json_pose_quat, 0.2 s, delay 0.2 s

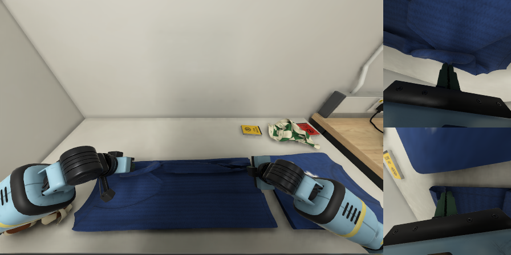R 459 -254 873, 57 1 -82, -82 -1 -57, 2. L 440 242 927, 50 -11 -86, 0 99 -13, 2. Base. Head 0 42. Camera 166 0 1380, 74 0 -67, 0 -100 0
{"right": {"position": [0.459, -0.254, 0.873], "rotation": [0.213, -0.680, 0.669, -0.212], "gripper": 0.002}, "left": {"position": [0.440, 0.242, 0.927], "rotation": [0.259, -0.019, 0.964, -0.061], "gripper": 0.002}, "base": [0.000, 0.000, 0.000], "head": [0.001, 0.732]}

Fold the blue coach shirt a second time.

{"right": {"rotation": [0.213, -0.679, 0.669, -0.213], "gripper": 0.000}, "left": {"position": [0.408, 0.242, 0.895], "rotation": [0.260, -0.026, 0.961, -0.088], "gripper": 0.000}, "head": [-0.001, 0.732]}
